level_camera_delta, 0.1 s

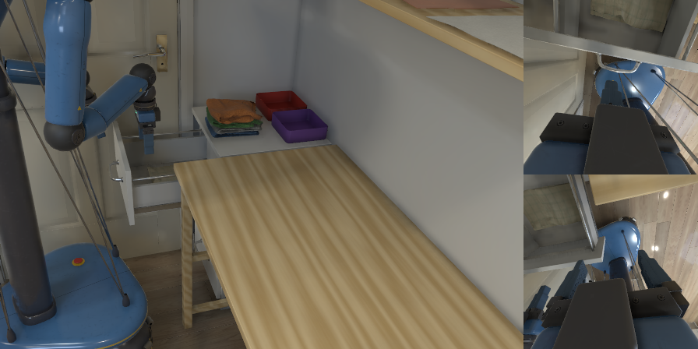R -311 788 1430, 0 100 0, 35 0 -94, 94. L -516 874 1630, 23 97 8, 35 -1 -94, 0. Base. Camera 1665, 4 52 85, 100 -7 0

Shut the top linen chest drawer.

R500500500 L505517497501500497500
